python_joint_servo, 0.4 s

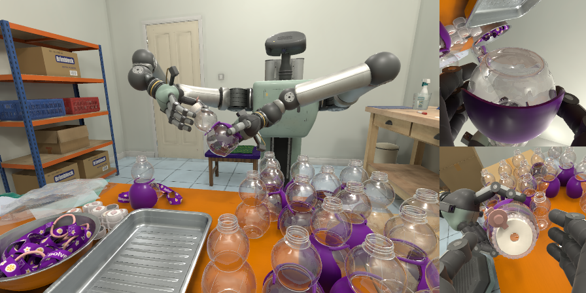R joints 105 63 -83 79 -69 53 150, 602 -276 989, 18 85 -49, 95 -28 -16, 85, tips 0 -52 145, 23 49 146, 0 50 147, -23 50 146. L joints 109 9 -109 108 -20 -51 7, 607 -205 923, 77 -59 -23, 61 59 53, 87, tips 0 53 144, 23 -47 146, 0 -51 147, -23 -46 146. Torso joints 495. Camera 1229 -74 1061, -95 -21 -25, -21 98 -2
right.servo_j([1.828, 1.103, -1.444, 1.383, -1.211, 0.919, 2.618])
right.gripper.move(0.085)
right.move_thumb(0.000, -0.052, 0.145)
right.move_index(0.023, 0.049, 0.146)
right.move_middle(0.000, 0.050, 0.147)
right.move_ring(-0.023, 0.050, 0.146)
left.servo_j([1.901, 0.165, -1.894, 1.881, -0.351, -0.884, 0.130])
left.gripper.move(0.087)
left.move_thumb(0.000, 0.053, 0.144)
left.move_index(0.023, -0.047, 0.146)
left.move_middle(0.000, -0.051, 0.147)
left.move_ring(-0.023, -0.046, 0.146)
torso.move(0.495)

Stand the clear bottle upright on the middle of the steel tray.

right.servo_j([1.833, 1.058, -1.459, 1.356, -1.212, 0.881, 2.626])
right.gripper.move(0.084)
right.move_index(0.023, 0.050, 0.146)
right.move_ring(-0.023, 0.049, 0.146)
left.servo_j([1.773, 0.103, -1.926, 1.810, -0.034, -0.995, 0.192])
left.gripper.move(0.072)
left.move_thumb(0.000, 0.026, 0.143)
left.move_index(0.023, -0.028, 0.144)
left.move_middle(0.000, -0.033, 0.146)
left.move_ring(-0.023, -0.028, 0.144)
